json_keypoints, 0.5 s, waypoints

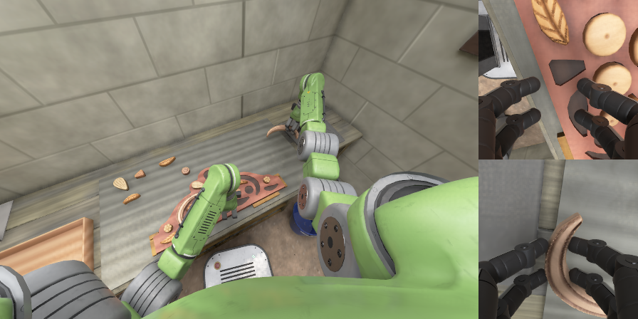R 631 -427 120, 0 0 -100, -42 91 0, 17, tips 18 -16 146, 18 17 146, -18 18 146, -18 -19 146. L 311 -18 88, 0 0 -100, 100 -6 0, 36, tips 19 26 146, 18 -26 147, -18 -26 147, -18 26 147. Base. Camera 103 -17 732, 55 -12 -83, -21 -98 0
{"right": {"points": [631.3, -427.6, 239.8, 639.2, -444.2, 119.8, 623.6, -410.5, 119.9], "thumb": [18.2, -16.5, 145.6], "index": [18.4, 16.7, 145.5], "middle": [-18.4, 18.0, 146.2], "ring": [-18.4, -18.8, 146.3]}, "left": {"points": [310.3, -18.2, 208.2, 338.3, -20.2, 88.2, 282.7, -16.6, 88.1], "thumb": [18.6, 25.8, 146.4], "index": [18.4, -25.9, 146.5], "middle": [-18.4, -26.2, 146.6], "ring": [-18.4, 25.6, 146.7]}, "base": [0.0, 0.0, 0.000]}

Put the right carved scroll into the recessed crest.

{"right": {"points": [576.2, -362.5, 235.1, 580.5, -373.1, 115.2, 572.1, -352.0, 115.1], "thumb": [18.1, -7.7, 142.5], "index": [18.4, 3.3, 140.4], "middle": [-18.4, 2.9, 140.7], "ring": [-18.4, -3.3, 140.8]}, "left": {"points": [377.8, 98.8, 206.3, 410.4, 117.3, 86.4, 346.0, 80.5, 86.1], "thumb": [18.6, 34.5, 146.4], "index": [18.4, -34.5, 146.5], "middle": [-18.4, -34.8, 146.6], "ring": [-18.4, 34.3, 146.7]}}
